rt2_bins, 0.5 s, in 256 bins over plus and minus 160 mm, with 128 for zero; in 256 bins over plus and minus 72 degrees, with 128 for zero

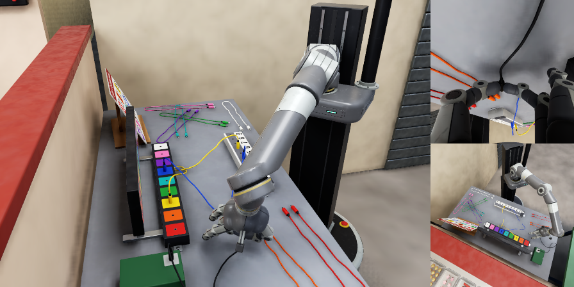R 703 30 836, -35 -22 -91, 30 -95 12, 4, tips 0 -16 159, 30 100 175, 0 12 160, -30 98 175. Base. Camera 1370 367 1535, -74 -47 -48, -53 85 -1

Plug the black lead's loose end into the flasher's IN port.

0 122 119 211 134 126 131 255 128 128 128 128 126 129 128 128 128 128 125 128 128 128 128
